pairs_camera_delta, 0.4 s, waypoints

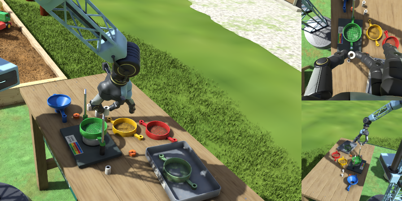R -163 28 1126, -33 54 77, 85 -18 49, 15, tips 0 -21 175, 30 98 175, 0 17 177, -30 94 177. Base. Camera 1652, 12 -85 -52

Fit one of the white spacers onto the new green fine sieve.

position x=-9 y=-5 z=+17 grip=-15 thumb thumb_x=+0 thumb_y=+12 thumb_z=-4 index index_x=+0 index_y=+0 index_z=+0 middle middle_x=+0 middle_y=-19 middle_z=-8 ring ring_x=+0 ring_y=+0 ring_z=+0
